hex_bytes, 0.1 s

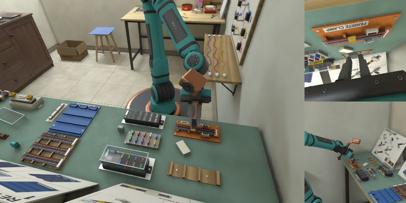R 138 490 444, -10 65 -76, 99 0 -13, 19. Camera 560, -3 66 75, 100 4 0

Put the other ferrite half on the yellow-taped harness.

85687B82483C800812FFF
